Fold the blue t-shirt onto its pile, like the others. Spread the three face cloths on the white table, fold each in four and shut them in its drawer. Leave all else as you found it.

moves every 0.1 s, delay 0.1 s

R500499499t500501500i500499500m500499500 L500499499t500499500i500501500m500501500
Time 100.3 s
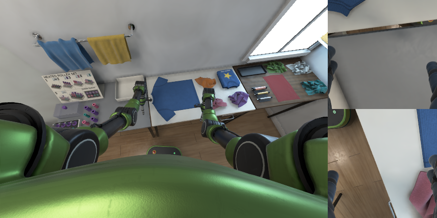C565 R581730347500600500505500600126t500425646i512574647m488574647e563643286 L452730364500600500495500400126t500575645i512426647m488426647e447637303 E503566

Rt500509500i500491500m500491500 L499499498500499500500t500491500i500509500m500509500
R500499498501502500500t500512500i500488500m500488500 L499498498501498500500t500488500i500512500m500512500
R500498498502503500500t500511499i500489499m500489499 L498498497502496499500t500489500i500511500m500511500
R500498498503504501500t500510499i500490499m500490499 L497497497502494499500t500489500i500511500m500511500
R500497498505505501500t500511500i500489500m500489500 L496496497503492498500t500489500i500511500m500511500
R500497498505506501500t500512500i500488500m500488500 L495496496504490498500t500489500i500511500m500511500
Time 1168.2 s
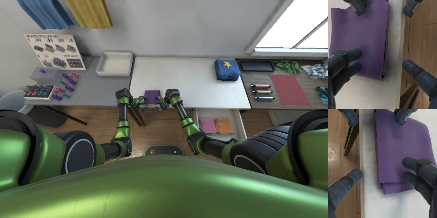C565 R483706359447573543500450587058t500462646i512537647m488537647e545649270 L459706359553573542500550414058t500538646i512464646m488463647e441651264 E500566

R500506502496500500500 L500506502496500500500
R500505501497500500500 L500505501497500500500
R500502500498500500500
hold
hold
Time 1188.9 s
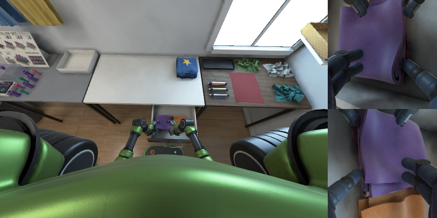C565 R508730315447573543500450586056t500462645i512536647m488536647e559649229 L485729315553574542500550413056t500538645i512464646m488464646e438649228 E500566

R500497496499500500500m500499500 L500498496t500499500
R500497496 L500497496499500500500
R500497496499500500500 L500497496
R500498496499500500500 L500497497499500500500
R500498497498500500500 L500498497499500500500
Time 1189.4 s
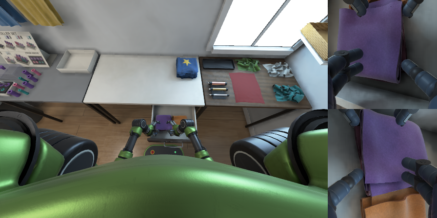C565 R509728313448574542500451587055t500463645i512536647m488535647e560649227 L485728313553574541500549413055t500537645i512465646m488465647e437649227 E500566

R500498497 L500498497498500500500
R500497498 L500498498
R500497498499500500500 L500497498498500500500
R500497498498500500500 L501497498
hold
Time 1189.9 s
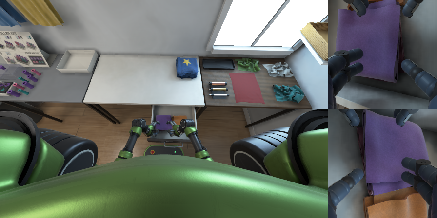C565 R509727312448575540500453588055t500463645i512536647m488535647e560649227 L485728312553575539500547412055t500537645i512465646m488465647e437649227 E500566

R500499499 L500498499499500500500
R500499499499500500500
L500499499
hold
hold
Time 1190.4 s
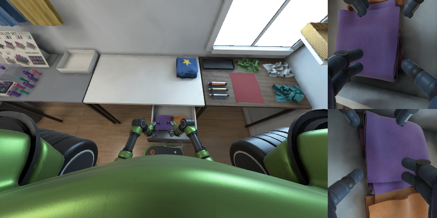C565 R508727312448576539500454589055t500463645i512536647m488535647e560649227 L485727312553576539500546411055t500537645i512465646m488465647e437649227 E500566

R500497499 L500497499
R501495500 L500495499
R501492500 L499492500501500500500
R502489501501500500500 L499489500502500500500
R503487502 L498485501
R505486502501500500500 L498481501503500500500
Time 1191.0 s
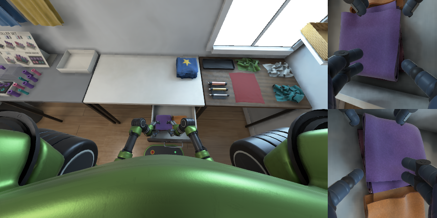C565 R509724312448576539500454589055t500463645i512536647m488535647e560649226 L485724312553575539500547412055t500537645i512465646m488465647e437648225 E500566

R507486502502500501500 L495477502504500499500
R509487501 L492474504506500500500
R513488501 L488472506507500500500
R517489501502499500500 L484470508507500500500
R521490502 L481470510507500500500
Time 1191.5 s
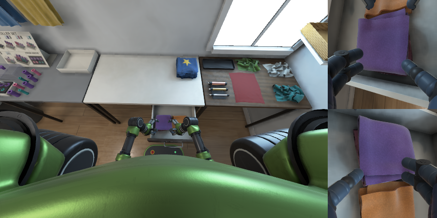C565 R512718313447574541501452588055t500463645i512536647m488535647e558648224 L482714314553572544499553415055t500537645i512465646m488465647e437647221 E500566

R524492502502500501500 L479470511507500500500
R524494502 L478473510507499501500
R524496501501500501500 L477476509506497503500
R523497501501499501500 L477479508505495505500
R522498501501499501500 L476480508504494507500
